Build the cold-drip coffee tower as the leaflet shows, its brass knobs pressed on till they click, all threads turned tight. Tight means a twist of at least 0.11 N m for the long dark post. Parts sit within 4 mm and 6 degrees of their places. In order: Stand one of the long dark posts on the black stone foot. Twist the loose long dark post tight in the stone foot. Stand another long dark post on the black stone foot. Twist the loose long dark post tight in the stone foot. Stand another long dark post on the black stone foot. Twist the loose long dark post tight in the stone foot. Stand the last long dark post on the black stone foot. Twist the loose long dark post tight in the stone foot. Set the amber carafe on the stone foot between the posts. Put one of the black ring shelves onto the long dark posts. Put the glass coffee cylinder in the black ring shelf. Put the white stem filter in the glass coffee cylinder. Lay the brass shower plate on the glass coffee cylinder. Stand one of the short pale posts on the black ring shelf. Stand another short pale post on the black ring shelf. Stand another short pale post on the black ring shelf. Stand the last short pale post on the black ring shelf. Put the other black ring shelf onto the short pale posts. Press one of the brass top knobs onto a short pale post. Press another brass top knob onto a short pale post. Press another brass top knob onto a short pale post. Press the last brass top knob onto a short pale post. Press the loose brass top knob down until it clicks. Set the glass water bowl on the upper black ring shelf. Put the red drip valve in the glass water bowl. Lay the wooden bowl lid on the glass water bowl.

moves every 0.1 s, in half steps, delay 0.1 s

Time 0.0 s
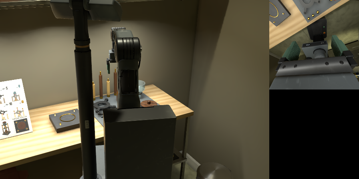C524 R482635602500600500599500517094e495581519

hold
R500494500
R500480500e500482500
R500464500e500464500
R500456500e500456500
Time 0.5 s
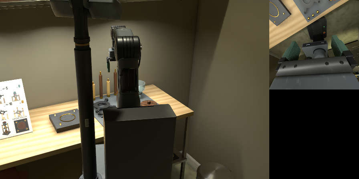C524 R482631602500600500599500517094e495577519

R500456500e500458500
R500460500e500460500
R500474500e500464500
R500490500
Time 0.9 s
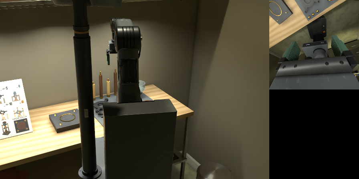C524 R482622602500600500599500517094e495568519

hold
hold
hold
hold
B499500499
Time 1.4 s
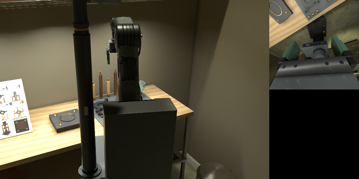C524 R482622602500600500599500517094e495568519

B494500491
B484500479
R503498497 B474501465
B466501453
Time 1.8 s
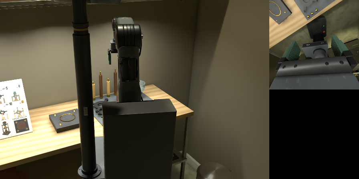C524 R487622599500600500599500513094e498568512

B459502444
B453503436
R501500497 B449503430
B446504428
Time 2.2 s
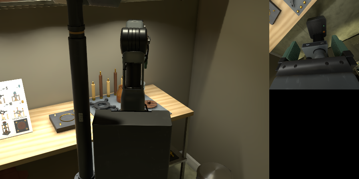C524 R509622580500600500600500494094e503568492

R500500500 B445504427
B446504429
B449503434
B453503439
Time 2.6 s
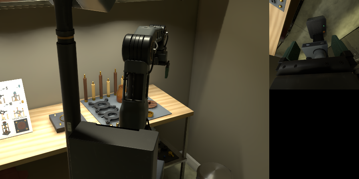C524 R530622551500600501596500472094e505568467

R498500501 B459503446
B467502456
B475501469
R499500504 B484501481
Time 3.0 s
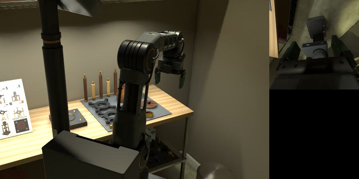C524 R541622528500600501590500457094e503568451

B494501491
R500502503 B505501490
B516500478
B526500460
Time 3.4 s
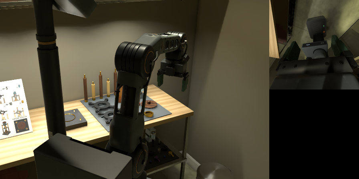C524 R543622526500600501589500454094e505568452

B535499446
R504500501 B542498435
B547497428
B550497426
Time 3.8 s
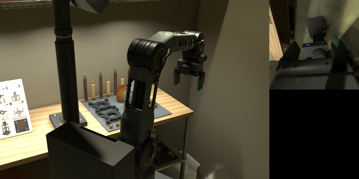C524 R567622530500600501580500441094e518568464

B550497427
B548497430
B543497436
B536497447
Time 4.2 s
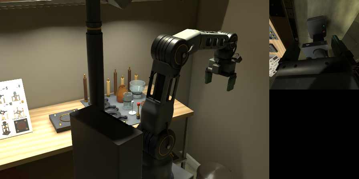C524 R600622530500600500566500425094e537568475

B528498460
B518499477
B507499492
R496498501
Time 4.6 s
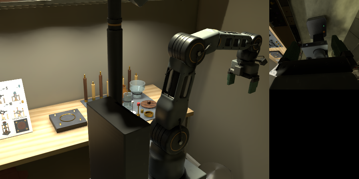C524 R616623527500600500557500418094e545568479

hold
hold
hold
hold
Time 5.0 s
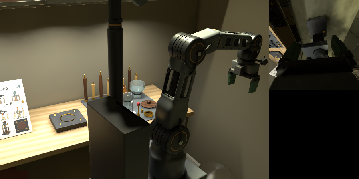C524 R615622527500600501558500418094e545568479

B500500500
B501500503
B504500510
B507500518
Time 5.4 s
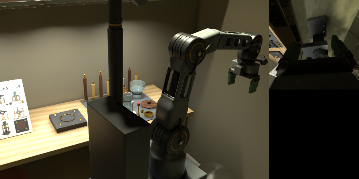C524 R615622528500600501558500419094e546568479

B510500525
R499500502 B513500532
B516501539
B518501545
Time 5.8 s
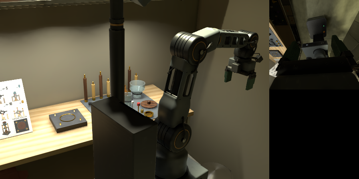C524 R613622538500600501565500424094e548568485

B521501549
B523501554
B525501561
R499500502 B527502566
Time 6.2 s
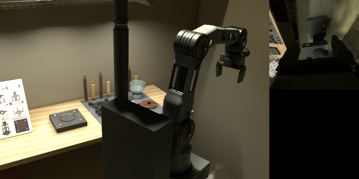C524 R608622555500600501574500433094e551568492

B529502571
B530502573
B531503576
B532503579
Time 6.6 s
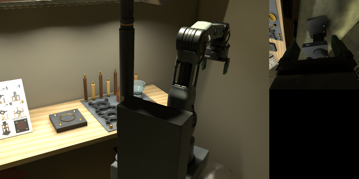C524 R597622579500600501587500450094e554568506

B533503580
B534503580
B535503581
B535503581
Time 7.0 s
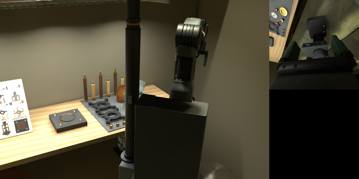C524 R573622607500600500597500476094e552568527

B534503581
B533503580
B533503578
B532503575
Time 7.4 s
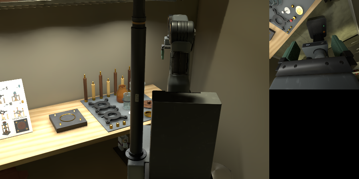C524 R550622624500600500600500499094e548568539

B531503573
B530503569
B528503565
B526502560
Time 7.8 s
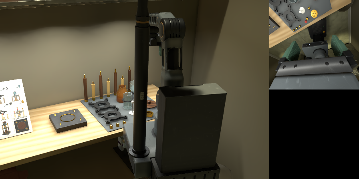C524 R518622636500600500597500525094e538568555

B524502555
B522502552
B520502547
B517502540
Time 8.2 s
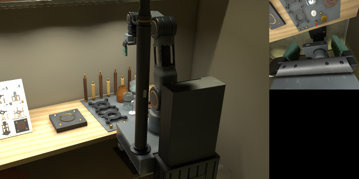C524 R496622640500600500591500541094e530568563

B514502534
B511501529
R502500500 B509501522
B506501516
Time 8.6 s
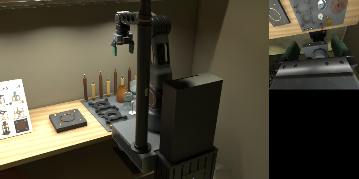C524 R485622640500600500587500549094e526568566

R502500500 B503501510
hold
hold
hold
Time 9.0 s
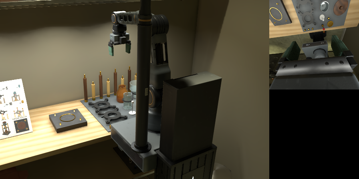C524 R481622640500600500586500552094e524568567

hold
R503508519502500500460 B500500500
R508520540504500503460
R513538569505500505460
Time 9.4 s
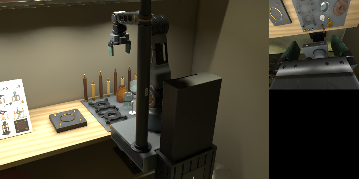C524 R482623643499600501586500552094e523568569

R518550588509498506500
R520556601511498506460
R521558605511500506500
R523560607511500506500
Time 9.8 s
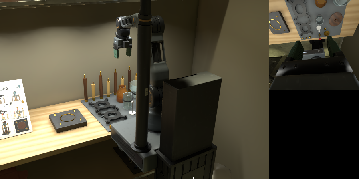C524 R485635662495600507585501552062e520573584

R521562607513498506500
R521560607513498506500
R521560607511498506500
R521560609511500506500
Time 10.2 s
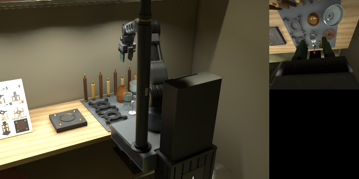C524 R490648686490598515585501553044e518583602

R521560609513500506500
R520560603513498506500
R519556596511498506500
R512546575509500506500
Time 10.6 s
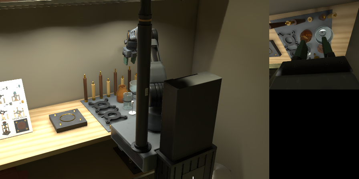C524 R494660707486597522584500554044e519595614

R508532550
R502514523504500501500
R501504506
hold
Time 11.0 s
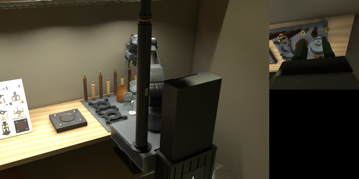C524 R496667718483595526584500554044e519607623

hold
R494522509502500500500
R491546517
R489560520502498502500
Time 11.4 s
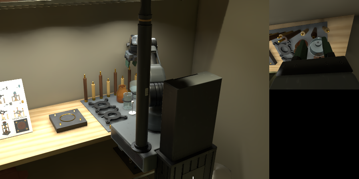C524 R495670719483595527584500554044e518611625

R489560518
R492548513500500500500
R494534509500500500460
R497516506500500500460
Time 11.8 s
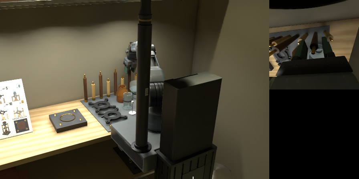C524 R493682723483595527584500555044e517620628

R500504502500500500460
R500498500500500500460
R500500500500500500466
R500500500
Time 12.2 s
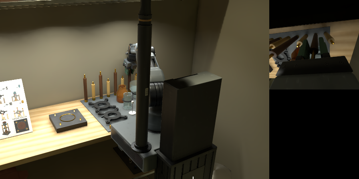C524 R493683724482595527584500555022e517621629

hold
hold
hold
hold
R500470500
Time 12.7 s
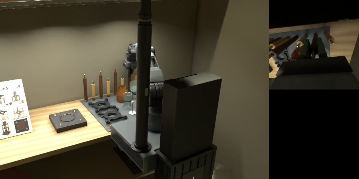C524 R493683724482595527584500555021e517621629

R500440500
R500420500
R500418500
R498422498500496500500
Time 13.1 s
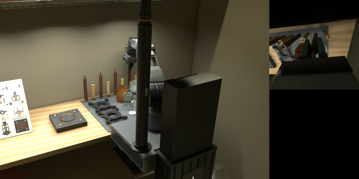C524 R493670724482595527584500555021e518618627

R496428489500492500500
R487428469500488500500
R478428446500484500500
R470448420500482500500
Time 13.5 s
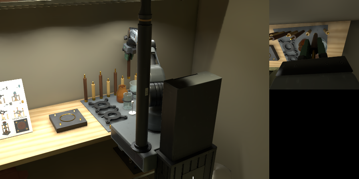C524 R490652717480595525579500562021e518605621

R465474403500482500500
R461496392498482500500
R458510384498482500500
R456520381498484500500
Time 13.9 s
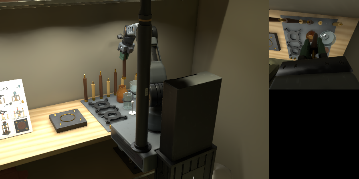C524 R482649694477595523569500572021e517585603

R456522381498484500500
R456522381498484500500
R456522381498484500500
R454522385498484500500
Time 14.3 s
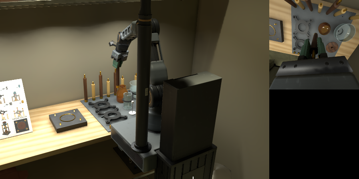C524 R473654670475595520561500579021e517576590

R449524388498484500500
R443526391498484498500
R434526394498484500500
R425526401498482500500
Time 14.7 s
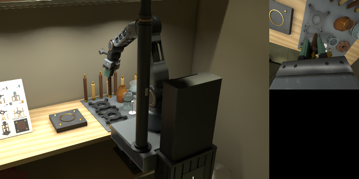C524 R462659645473595517551499586021e517571577

R420528408500482500500
R413530415500484500500
R408530420498484500500
R405532426498484500500
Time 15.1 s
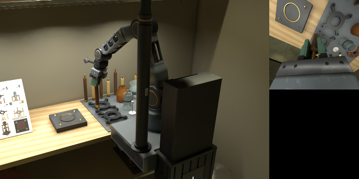C524 R441666623472595513538499592021e510572572

R406530430500486500500
R424524443500488502500
R446516461498490502500
R469510479
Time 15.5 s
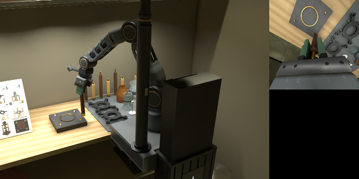C524 R425671610470595509529500596021e500575572

hold
hold
hold
hold
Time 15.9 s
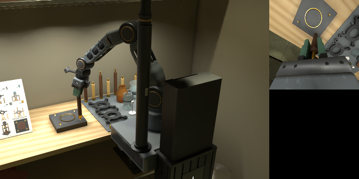C524 R423672609470595509529500596021e499575572

hold
hold
R500498502
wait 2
R500500500
R500502500
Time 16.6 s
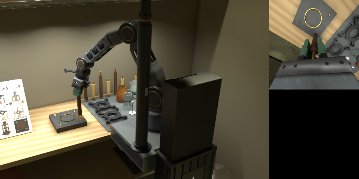C524 R423672609470595509529500596021e499576572

R500504502
R502508502
R502510500
R500510498
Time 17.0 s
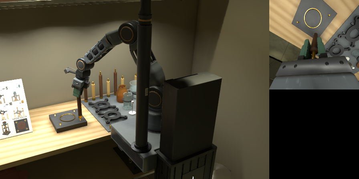C524 R423673609470595509529500596021e499576573

R500510500
R500510502502500500500
R500510500
R500510500
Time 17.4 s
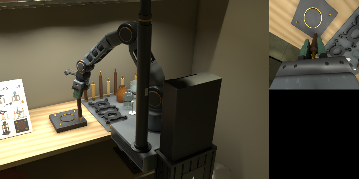C524 R424676609470595509529500596021e498577573

R497514504
R498500502
hold
hold
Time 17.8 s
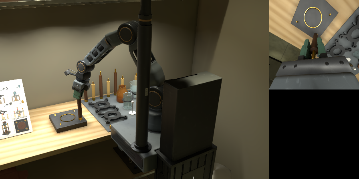C524 R424676609470595509529500596021e498577573

hold
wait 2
R499502504500500500511
hold
hold
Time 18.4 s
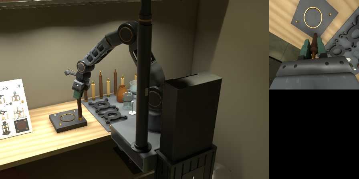C524 R424676609470595509529500596021e498577573

hold
hold
R500500500
R500498500500500498500
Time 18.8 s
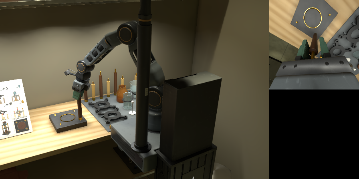C524 R423676609470595509529500596032e498577573

R502498500494500485500
R506496499489500468500
R508496499488500462500
R508496499490500464500
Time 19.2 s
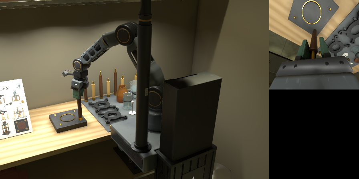C524 R425675609490599503529500596032e493580575

R504496499494500477500
hold
hold
hold
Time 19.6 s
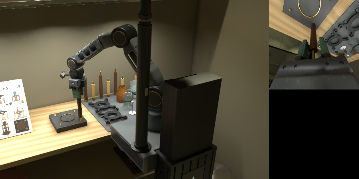C524 R425675609500600500529500596032e490582576

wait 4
R500500498
hold
hold
hold
R502498498500500500483
R505498497
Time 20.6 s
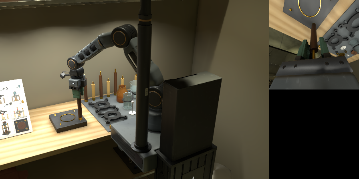C524 R425675609500600500529500596032e491581576

hold
R500500500500510500500
R500500500500550500500
R500500500500590500500
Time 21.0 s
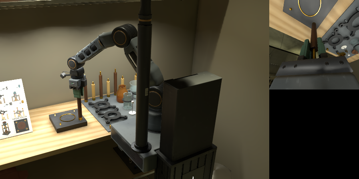C524 R426675608500600500532500595021e491581576

R500502500500608500500
R500502500500612500500
R500502500500614500500
R500502500500614500500
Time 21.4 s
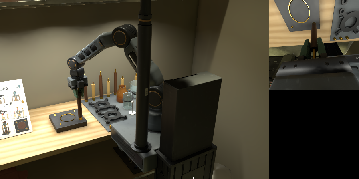C524 R426675608500600500589500546021e491581576

R502502500502614500500
R502502502502614500500
R500502502500614500500
R500502500500612500500
